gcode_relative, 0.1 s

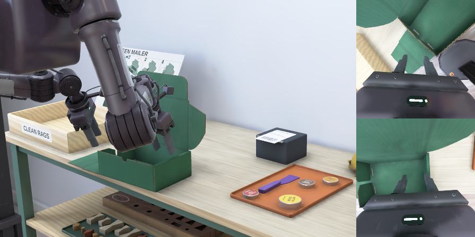R 413 -72 101, 39 3 -92, 6 -100 0, 47. L 346 159 102, 42 3 -91, -70 -62 -34, 44. Base. Camera -669 -1228 631, 68 68 -27, 70 -71 -4

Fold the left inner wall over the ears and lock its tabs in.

T1 G91 G1 X1.4 Y1.8 Z-18.8 A-0.3 B2.7 C0.0 S46.5
T2 G91 G1 X-9.1 Y8.3 Z-3.7 A-3.6 B-3.1 C6.0 S37.1
